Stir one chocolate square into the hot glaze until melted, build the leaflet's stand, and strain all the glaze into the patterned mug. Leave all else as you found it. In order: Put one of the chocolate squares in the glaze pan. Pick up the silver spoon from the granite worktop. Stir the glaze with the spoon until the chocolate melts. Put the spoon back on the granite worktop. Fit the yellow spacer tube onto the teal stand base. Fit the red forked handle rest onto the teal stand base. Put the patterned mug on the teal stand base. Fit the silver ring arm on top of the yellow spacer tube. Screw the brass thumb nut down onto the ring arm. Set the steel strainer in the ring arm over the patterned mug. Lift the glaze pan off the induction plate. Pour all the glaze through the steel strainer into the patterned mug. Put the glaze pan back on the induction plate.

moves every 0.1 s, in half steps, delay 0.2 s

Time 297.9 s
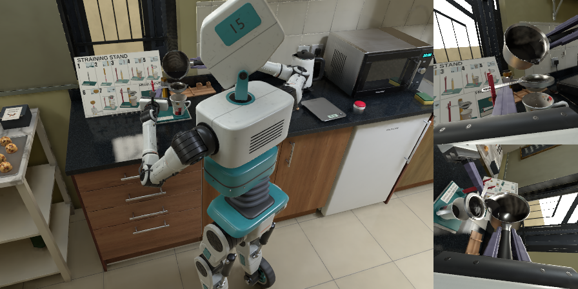C538 R472664630415530543490410542026e602664599 L433691613505501600600500495000e445714476

L498502500502498500500
L499502496482498501500
R502496500501500504500 L502498498498500500500
L500496500518500499500
L498502500504500499500
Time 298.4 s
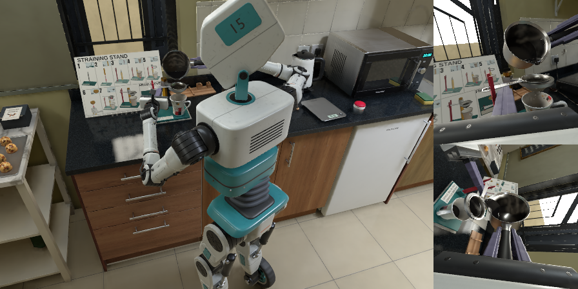C538 R472664630414529543490410542026e602664599 L434691613505501600600501495000e445714476

L500502498482500501500
L502496498496500501500
L500496500518500499500
L498502500504500499500
L498502498482498501500
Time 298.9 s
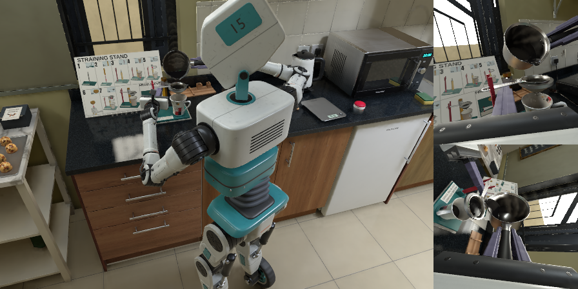C538 R472664630414529543490410542026e602664599 L434691613505497600600500495000e444714475

L502496498496500501500
L500496500518500499500
L496502499504500499500
L498504498484500500500
L502496500498500500500
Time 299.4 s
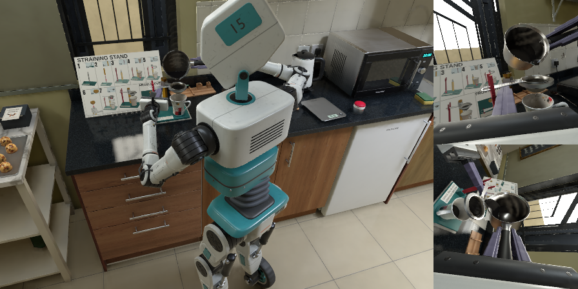C538 R472664630414529543490410542026e602664599 L433691613505499600600500495000e444714475

L502496502518500499500
L498502498502498500500
L497502496482498501500
L502498498496500501500
L500496502520500499500
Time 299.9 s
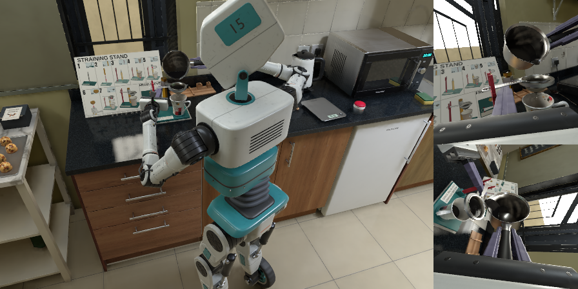C538 R472664630414529543490410542026e602664599 L433691613504501600600500496000e445714475

L496500501512500498500
L496500499494500499500
L502498498490500501500
hold
hold
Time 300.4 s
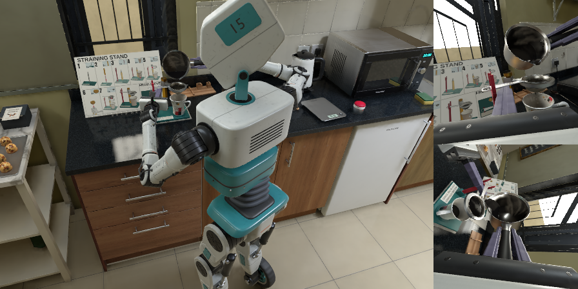C538 R472664630414529543490410542026e602664599 L433691613505500600600500495000e444714475

hold
hold
hold
hold
L500502500
